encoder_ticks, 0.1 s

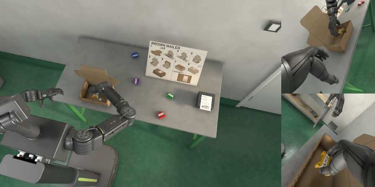R joints 53 33 -78 89 86 -47 -42, 471 -31 863, -1 5 -100, 9 99 5, 37, tips 12 8 104, 17 54 105, 3 62 105, -10 62 103, -23 53 92. L joints 23 76 -59 136 29 -41 40, 370 198 924, 7 -5 -100, -82 57 -8, 67, tips 13 1 104, 18 -79 105, 4 -79 105, -11 -80 102, -23 -80 90. Torso joints 801. Base. Camera -38 -548 2237, 39 12 -91, 24 -97 -3
2648,2428,1157,3056,3024,1510,1566,37,12,8,104,17,54,105,3,62,105,-10,62,103,-23,53,92,2309,2910,1380,3595,2379,1584,2498,67,13,1,104,18,-79,105,4,-79,105,-11,-80,102,-23,-80,90,801,0,0,2048

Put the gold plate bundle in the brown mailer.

2606,2393,1143,2970,3039,1554,1488,22,12,33,100,17,42,101,4,55,104,-10,59,102,-23,53,92,2308,2910,1380,3594,2379,1585,2498,68,13,2,105,18,-80,105,4,-79,105,-11,-79,102,-23,-81,89,802,0,0,2048
